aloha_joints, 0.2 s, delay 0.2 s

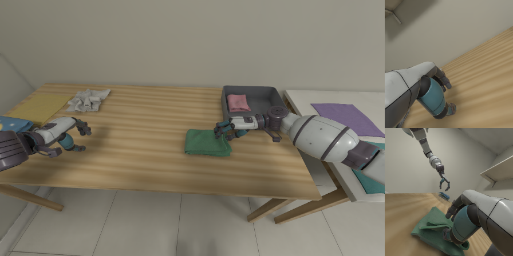R joints 72 55 -65 92 145 -55 -95, 644 -147 839, -1 62 -79, -2 79 62, 31, tips 21 32 153, 30 83 155, 6 84 154. L joints 84 97 -81 135 21 -43 78, 561 437 927, 26 0 -97, -96 -9 -26, 44, tips 21 -26 153, 30 -90 155, 6 -91 154. Torso joints 443. Base. Head 0 49. Camera 212 0 1395, 66 0 -75, 0 -100 0
[1.467, 1.698, -1.408, 2.361, 0.374, -0.753, 1.367, 0.37, 0.021, -0.026, 0.153, 0.030, -0.090, 0.155, 0.006, -0.091, 0.154, 1.265, 0.966, -1.134, 1.611, 2.539, -0.968, -1.651, 0.26, 0.021, 0.032, 0.153, 0.030, 0.083, 0.155, 0.006, 0.084, 0.154, 0.443, 0.000, 0.000, 0.000, -0.001, 0.851]

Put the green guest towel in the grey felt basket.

[1.467, 1.698, -1.408, 2.361, 0.374, -0.754, 1.367, 0.37, 0.021, -0.026, 0.153, 0.030, -0.090, 0.155, 0.006, -0.090, 0.154, 1.260, 0.976, -1.125, 1.607, 2.544, -0.983, -1.655, 0.26, 0.021, 0.032, 0.153, 0.030, 0.084, 0.155, 0.006, 0.084, 0.155, 0.443, 0.000, 0.000, 0.000, -0.002, 0.851]
